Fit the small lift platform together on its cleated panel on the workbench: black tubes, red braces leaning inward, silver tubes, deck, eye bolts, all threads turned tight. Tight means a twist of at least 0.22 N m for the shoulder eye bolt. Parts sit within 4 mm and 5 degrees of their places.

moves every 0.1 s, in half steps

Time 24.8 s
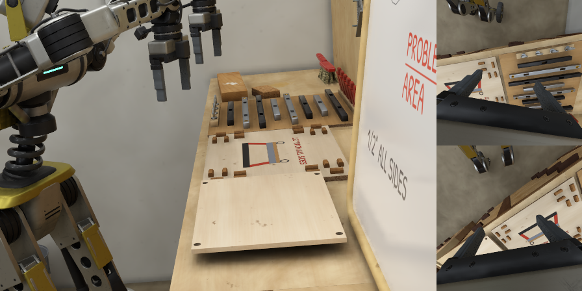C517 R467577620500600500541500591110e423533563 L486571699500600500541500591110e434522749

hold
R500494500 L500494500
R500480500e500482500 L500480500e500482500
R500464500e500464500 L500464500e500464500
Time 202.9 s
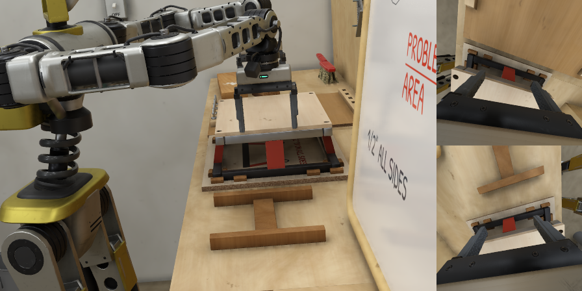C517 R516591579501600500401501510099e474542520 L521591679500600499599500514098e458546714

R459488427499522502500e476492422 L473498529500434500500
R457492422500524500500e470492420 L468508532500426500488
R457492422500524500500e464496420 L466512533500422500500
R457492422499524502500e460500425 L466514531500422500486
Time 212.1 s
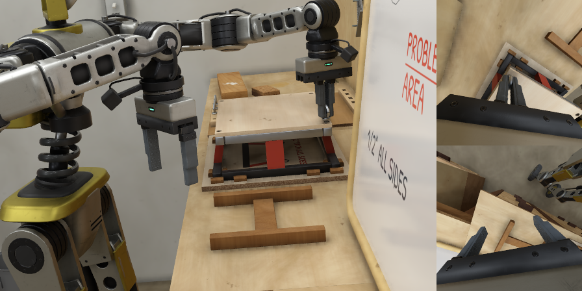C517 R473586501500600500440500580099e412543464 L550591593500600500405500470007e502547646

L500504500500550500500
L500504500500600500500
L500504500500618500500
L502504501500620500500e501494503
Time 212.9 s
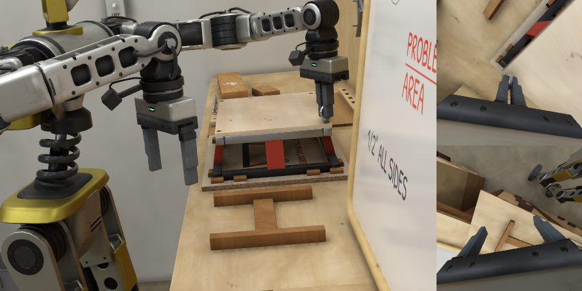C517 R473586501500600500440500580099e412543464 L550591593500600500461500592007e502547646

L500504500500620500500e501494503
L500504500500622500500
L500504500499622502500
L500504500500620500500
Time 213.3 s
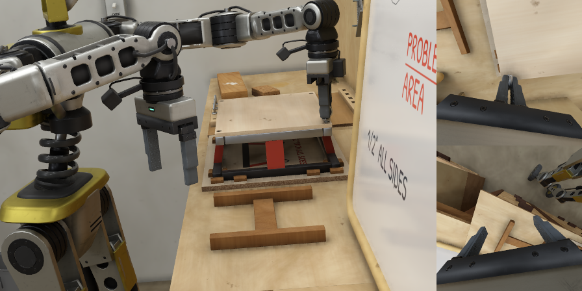C517 R473586501500600500440500580099e412543464 L550591593500600500548500588007e502546646

L500504500500620500500
Re500502500 L500504500500620500500e500494500
L500504500500620500500
L500504500500622500500
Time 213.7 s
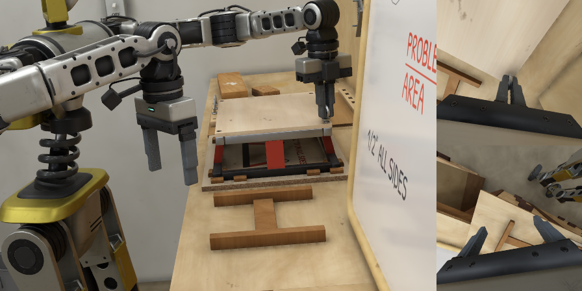C517 R473586501500600500440500580099e412543464 L550591593500600499598500518007e502545647

L499504502502622501500
L499504502500620500500
Re500498500 L499504502500620500500e500494500
L499504502500620500500
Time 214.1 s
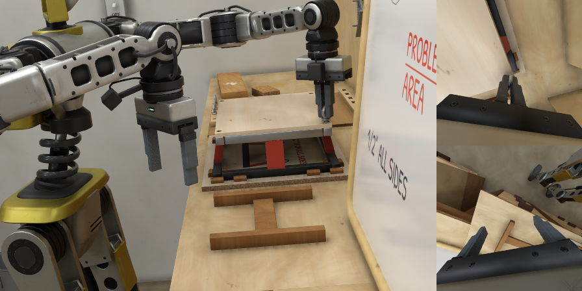C517 R473586501500600500440500580099e412543464 L550591593500600500575500434007e502545647

L500504500500620500500
L499504502500620500500
L499504502500622500500
L502504501500616500500e499496497
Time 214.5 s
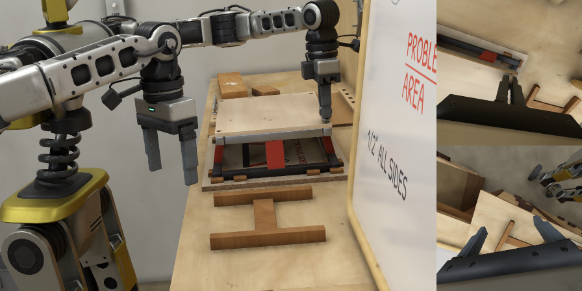C517 R473586501500600500440500580099e412543464 L549591593500600500495500400007e502545647

L502504501500586500500
L500504500500552500536
L500504500500526500500
hold
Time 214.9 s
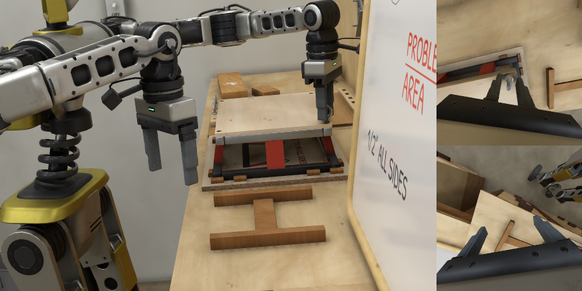C517 R473586501500600500440500580099e412543464 L550592593500600500452500412043e502545646

hold
L500498500500490500500
L500500500500450500500
L500500500500406500500
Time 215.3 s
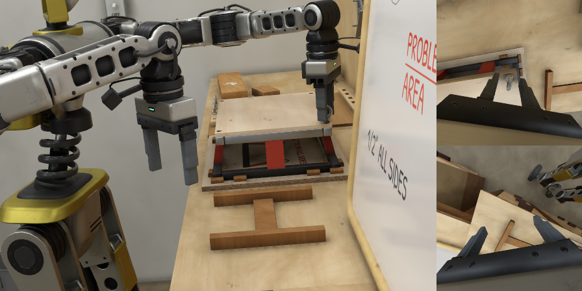C517 R473586501500600500440500580099e412543464 L550592593500600500466500406043e502545646

L500500500500386500500e500498500
L500498500501380498500
L500498500501380498500
L500500500500380500500
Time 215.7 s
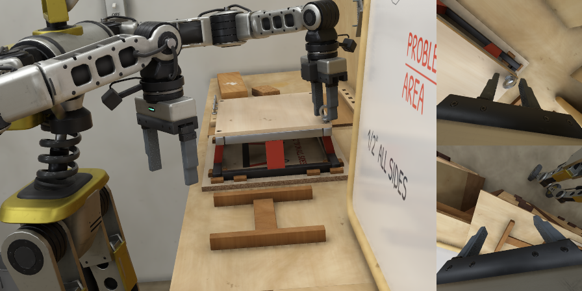C517 R473586501500600500440500580099e412543464 L549591593500600500550500414043e502545647

L502500501500380500500e499496497
L501500498500380500500
L501500498500380500500
L500500500500380500500
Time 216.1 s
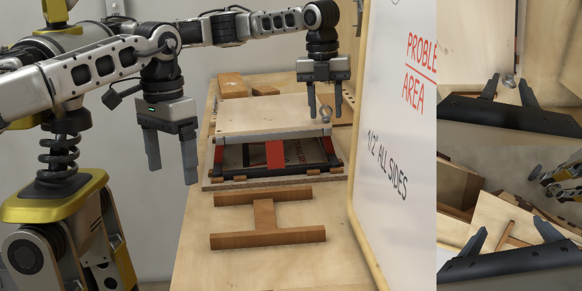C517 R473586501500600500440500580099e412543464 L550592593500600500599500486043e502545646

L500500500500380500500e502502501
L500500500500380500500
L499500502500380500500
L500500500500380500500e502500501
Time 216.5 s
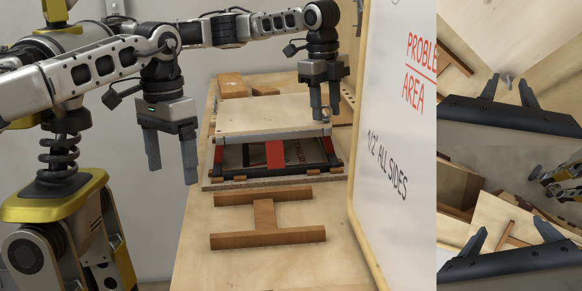C517 R473586501500600500440500580099e412543464 L550591593500600500573500568043e502546646

L500500500500380500500
L500500500500382500500
L500500500500382500500e499500502
L500500500500380500500
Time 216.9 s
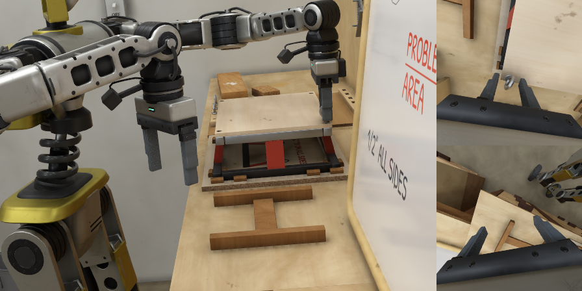C517 R473586501500600500440500580099e412543464 L550592593500600500493500600043e502546646

L499498502500380500500
L500500500500380500500
L500500500500380500500e499500502
L500500500500380500500
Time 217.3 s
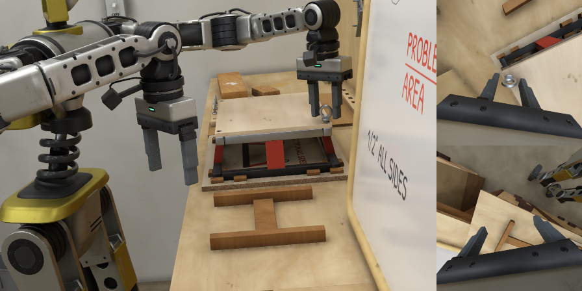C517 R473586501500600500440500580099e412543464 L550591593499600500417499556043e502547646

L500500500501380498500
L500500500500386500500
L500500500500414500500
L500500500500448500500e499496504
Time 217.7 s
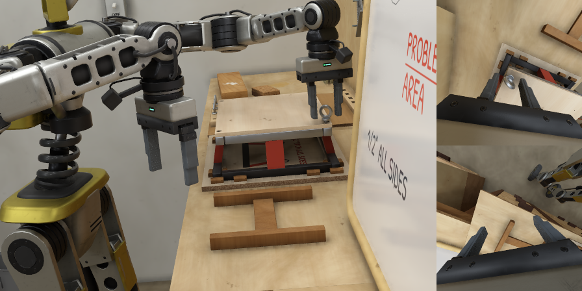C517 R473586501500600500440500580099e412543464 L550591593500600500402500481043e502548646

L498500499500476500500
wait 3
L500500500500500500492
L500500500500500500460
L500500500500500500460
L500500500500500500460
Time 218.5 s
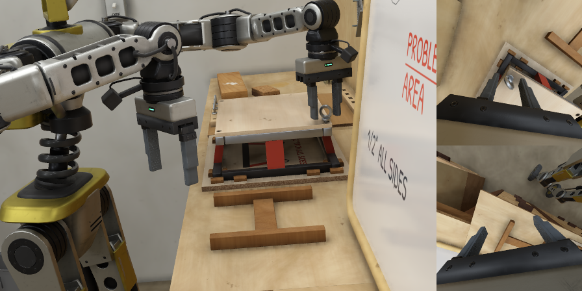C517 R473586501500600500440500580099e412543464 L550591593500600500405500470043e502547646

hold
hold
L500500500500500500460
L500500500500500500493
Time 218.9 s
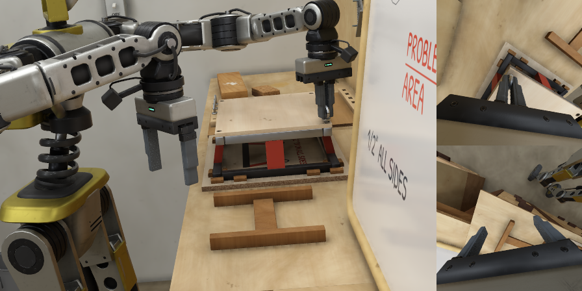C517 R473586501500600500440500580099e412543464 L550591593500600500405500470007e502547646

hold
L501500498500508500500
L501500498500550500500
L501500498500594500500
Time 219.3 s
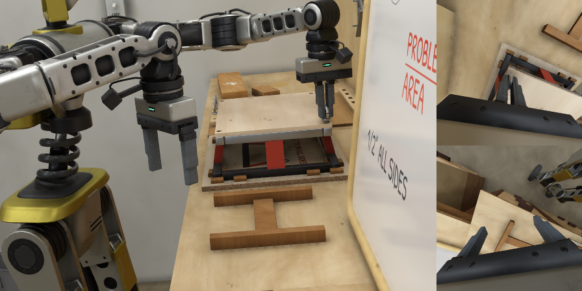C517 R473586501500600500440500580099e412543464 L550591593500600500400500495007e502547646

L501500498500616500500
L500500500500620500500
L498500499500620500500e501492504
L500500500500620500500
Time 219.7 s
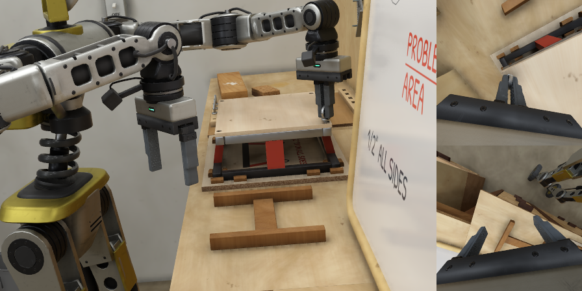C517 R473586501500600500440500580099e412543464 L550591593501600500433500574007e502547646

L500500500499620502500
L500500500499620502500
L498500499500620500500
L497500501500620500500e501494503
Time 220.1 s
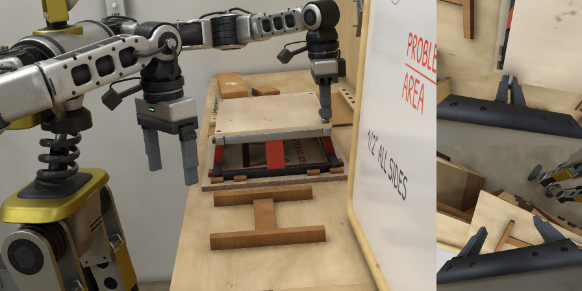C517 R473586501500600500440500580099e412543464 L550591593501600500516500599007e502547646

L499500502502620501500
L499500502502620501500
L499500502500620500500
Re500502500 L499500504499620502500e499494502
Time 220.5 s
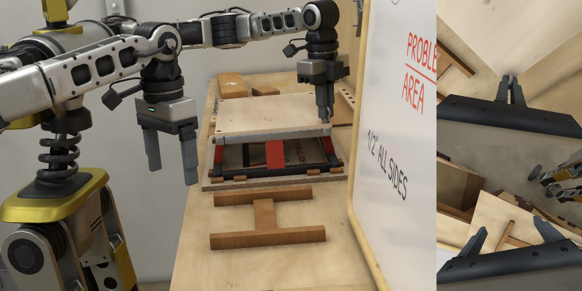C517 R473586501500600500440500580099e412543464 L550591593500600499587500549007e502546646

L501500504502620501500
L501500504502620501500
L501500503500620500500
Re500502500 L501500503500620500500e499494502
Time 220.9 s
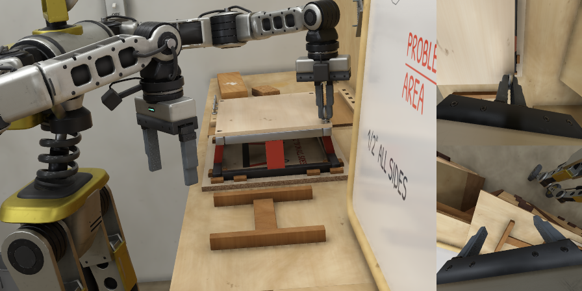C517 R473586501500600500440500580099e412543464 L549591593500600500596500473007e502546646

L501500503501620498500
L503500503501618498500
L503500503500618500500
L501500503500620500500
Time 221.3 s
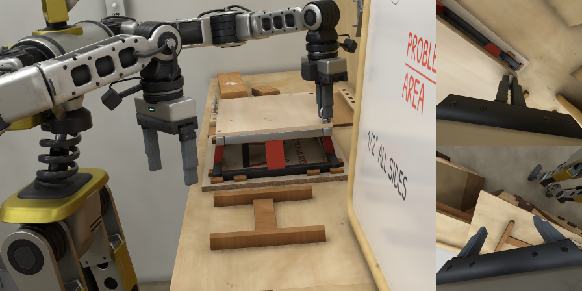C517 R473586501500600500440500580099e412543464 L549591593500600500529500404007e502545646

Re498500499 L501500503500620500500e499492502
L502500501500614500500
L502500501501586498500
L500500500501554498536
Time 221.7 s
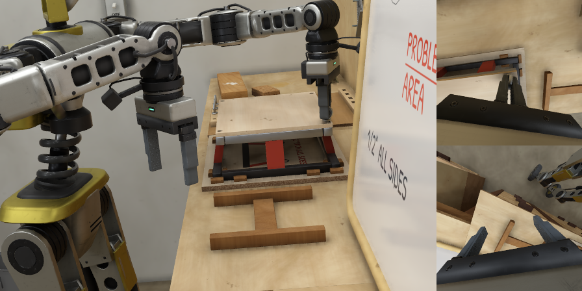C517 R473586501500600500440500580099e412543464 L549592593500600500458500409007e502544647

L500500500500526500500
hold
L501500498
L501500498500490500500
